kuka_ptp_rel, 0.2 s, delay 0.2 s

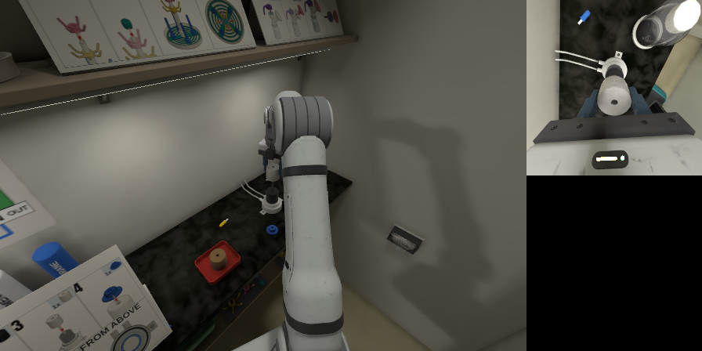R joints 19 34 82 0 64 -151, 633 -197 208, 0 0 -100, -74 -67 0, 54. Torso joints 541. Base. Camera 3 116 726, 73 -31 -61, -39 -92 0

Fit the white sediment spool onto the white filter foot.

PTP_REL {A1 0.00, A2 1.38, A3 1.50, A4 0.01, A5 -2.90, A6 -0.02}
GRIP(47.7)
